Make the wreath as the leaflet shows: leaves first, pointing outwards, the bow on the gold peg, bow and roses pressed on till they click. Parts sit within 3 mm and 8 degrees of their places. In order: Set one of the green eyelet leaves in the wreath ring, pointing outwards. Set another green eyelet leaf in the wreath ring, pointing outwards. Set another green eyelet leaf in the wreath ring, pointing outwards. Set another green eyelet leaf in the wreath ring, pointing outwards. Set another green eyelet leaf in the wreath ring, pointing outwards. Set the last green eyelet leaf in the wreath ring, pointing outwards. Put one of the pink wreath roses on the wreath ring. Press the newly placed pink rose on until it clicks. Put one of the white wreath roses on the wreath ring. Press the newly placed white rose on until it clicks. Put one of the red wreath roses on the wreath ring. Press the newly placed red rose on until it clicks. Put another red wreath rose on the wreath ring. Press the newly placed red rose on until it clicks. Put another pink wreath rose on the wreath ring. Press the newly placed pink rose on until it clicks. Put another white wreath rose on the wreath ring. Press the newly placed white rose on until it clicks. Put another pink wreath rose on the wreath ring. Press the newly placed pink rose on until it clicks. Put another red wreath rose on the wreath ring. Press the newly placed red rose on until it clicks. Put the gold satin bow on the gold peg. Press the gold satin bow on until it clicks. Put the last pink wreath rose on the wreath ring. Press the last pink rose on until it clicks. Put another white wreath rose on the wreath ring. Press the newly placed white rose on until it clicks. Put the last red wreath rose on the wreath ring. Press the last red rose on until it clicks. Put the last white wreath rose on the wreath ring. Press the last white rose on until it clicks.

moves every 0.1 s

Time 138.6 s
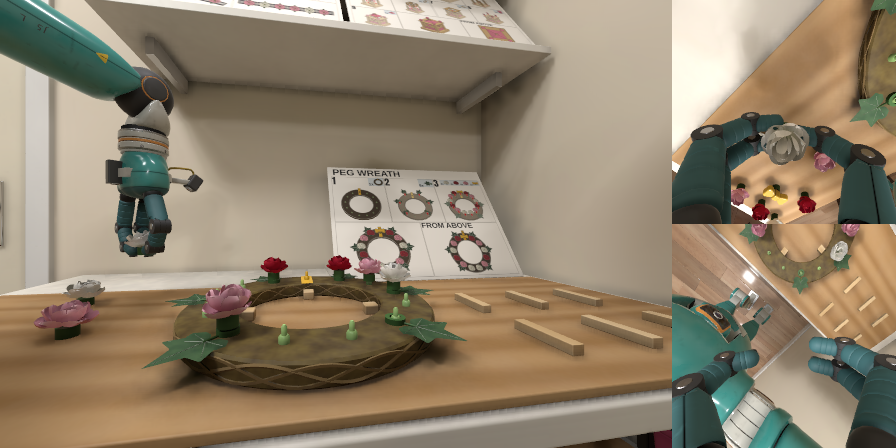C500 R525454286500600500559501581049t500467630i512532631m488532631e595422285 L431512342500600501583500445008t500516629i512491630m488491631e396442277 E491500

L544495477499475500500t500498499
L546499476499473500500i500502499e516483501
L544500477500474500500i500501500
L540499479500477500500
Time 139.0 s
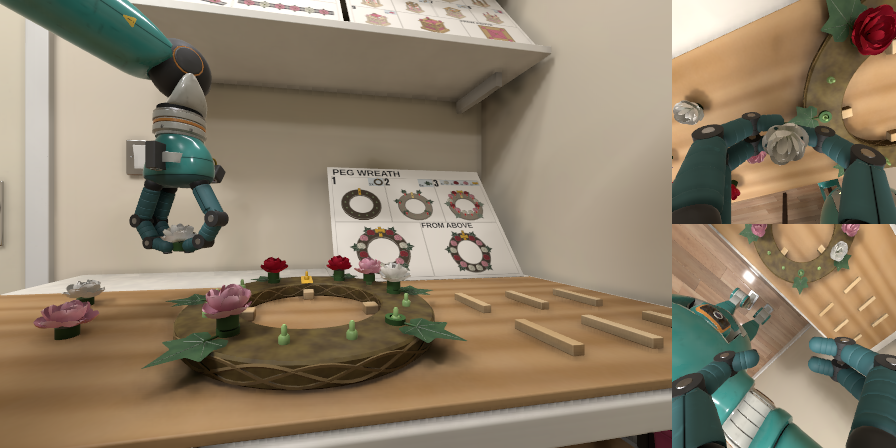C500 R525454286500600500559501581049t500467630i512532631m488532631e595422285 L450510332500600500598501480008t500516629i512492630m488492631e403434277 E491500

L530500484500482500500t500498500
L521501489500487499500t500499500m500502499
L514500492499492499500
L509500495499495500500
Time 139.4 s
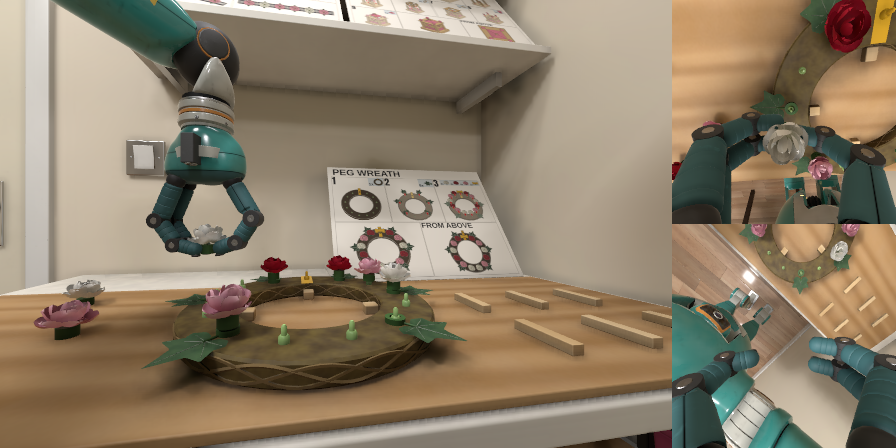C500 R525454286500600500559501581049t500467630i512532631m488532631e595422285 L461510326500600500600500501008t500517630i512492631m488492631e408432278 E491500

L505500497500497500500m500501500
L503500499500498500500t500499500
L501500500
hold
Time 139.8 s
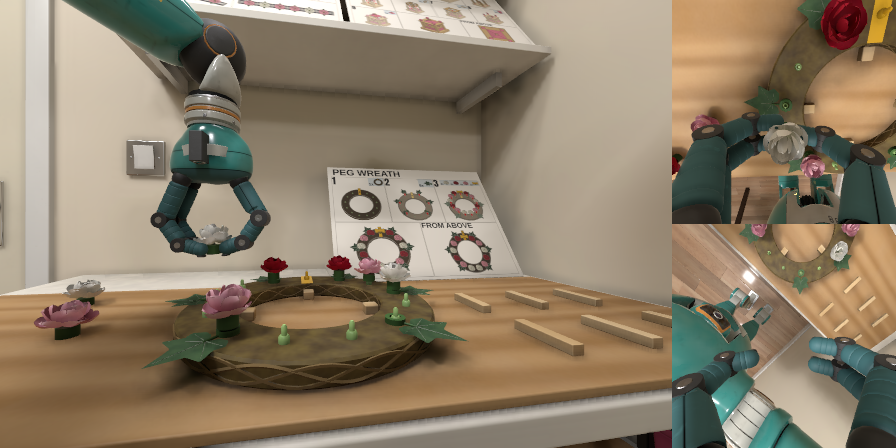C500 R525454286500600500559501581049t500467630i512532631m488532631e595422285 L462510326499600500600501504008t500517630i512492631m488491631e409431278 E491500

hold
hold
hold
L500507502
L500514503
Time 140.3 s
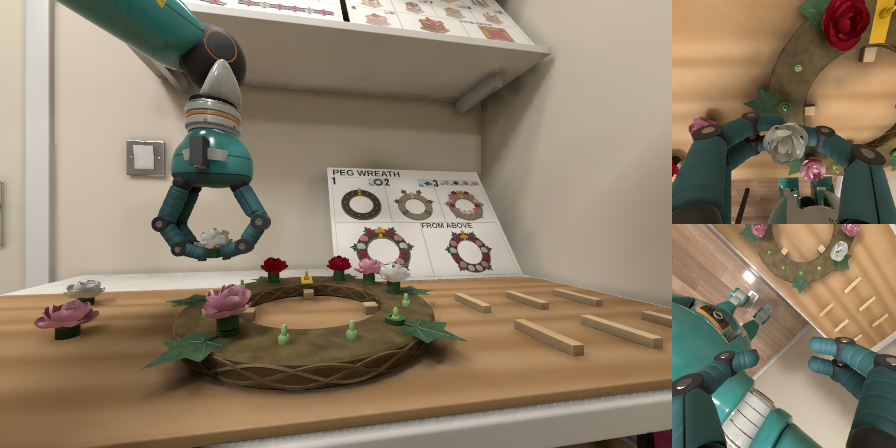C500 R525454286500600500559501581049t500467630i512532631m488532631e595422285 L462512326500600500600500504008t500517630i512492631m488491631e409432278 E491500

L500518504
L500517504e502505504
L500515502e503504504
L500511501e502503503
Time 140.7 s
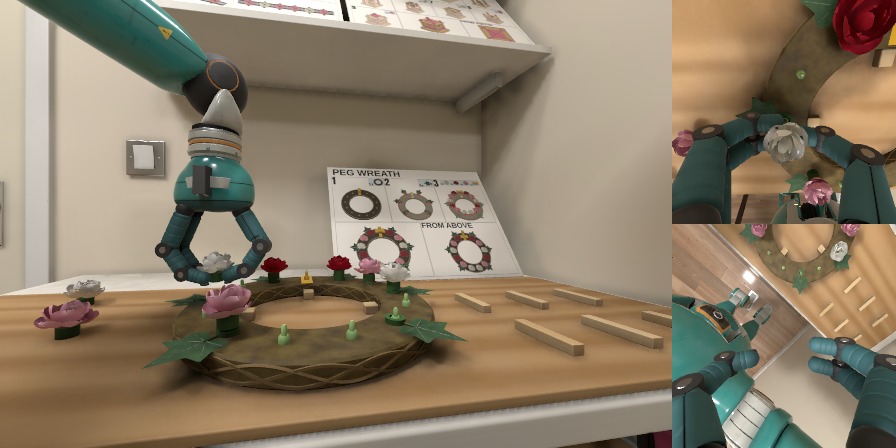C500 R525454286500600500559501581049t500467630i512532631m488532631e595422285 L462519327500600500600500504008t500517630i512492631m488491631e410435281 E491500

L500509500
L500506500
L500505500
L500505500
